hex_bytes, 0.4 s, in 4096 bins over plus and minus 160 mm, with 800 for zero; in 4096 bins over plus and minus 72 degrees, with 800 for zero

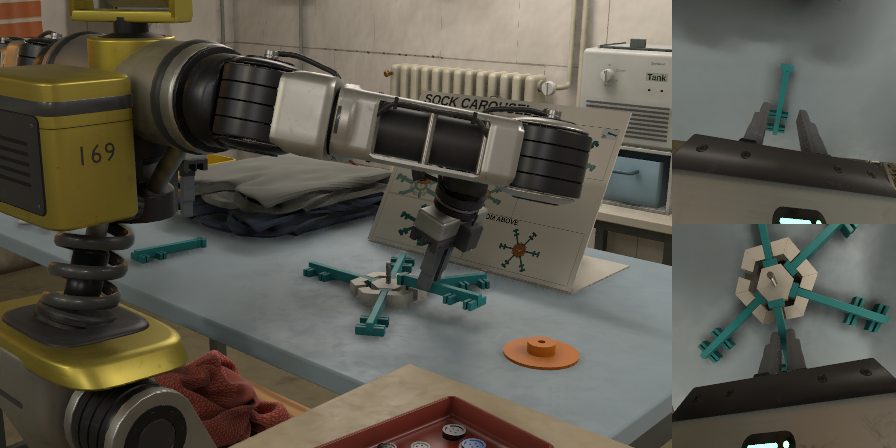R 136 424 1240, -25 94 23, 67 0 74, 9. L -275 387 1519, -3 100 -3, 66 0 -75, 38. Base. Camera 1269, 0 26 96, 100 0 0

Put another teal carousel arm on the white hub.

800800800800800800FFF7F67B288C8058057C1A84800800800
